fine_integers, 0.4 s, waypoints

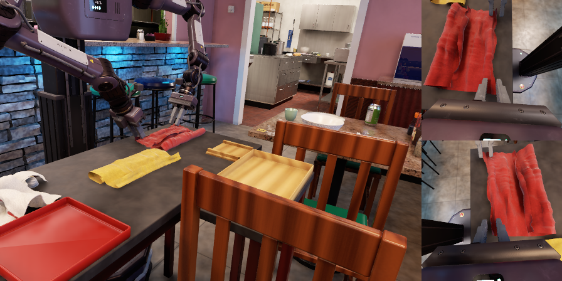R 261 18 26, 0 55 -83, 100 0 0, 20. L 258 229 26, 0 -55 -83, -100 -1 0, 19. Base. Camera 987 -743 379, -47 82 -33, 85 52 8
26072,1813,2614,-18845,-18878,-5686,1966,25782,22934,2557,18952,-18819,5674,1871,0,0,0

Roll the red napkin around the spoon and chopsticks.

26160,1779,1643,-18790,-18844,-5791,1966,25746,22908,1759,18874,-18786,5785,1871,-18,-5,0
